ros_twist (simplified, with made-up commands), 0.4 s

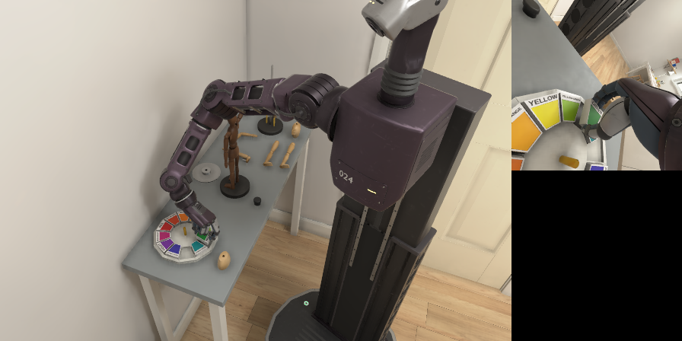R 246 -384 45, 18 7 -98, -37 93 0, 37, tips 13 13 104, 21 62 105, 6 63 105, -9 36 47, -18 35 43. Base. Camera 708 252 1042, -53 -49 -69, -68 73 0

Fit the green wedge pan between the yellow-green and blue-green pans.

twist: {linear: {x: -0.003, y: 0.001, z: 0.001}, angular: {x: 0.00, y: 0.00, z: 0.00}}
gripper: {position: 0.022}
thumb: {thumb_x: 0.000, thumb_y: 0.000, thumb_z: 0.000}
index: {index_x: 0.000, index_y: 0.000, index_z: 0.000}
middle: {middle_x: 0.000, middle_y: 0.000, middle_z: 0.000}
ring: {ring_x: 0.000, ring_y: 0.000, ring_z: 0.000}
little: {little_x: 0.000, little_y: 0.000, little_z: 0.000}
cmd_vel: {linear: {x: 0.000, y: 0.000}, angular: {z: 0.000}}
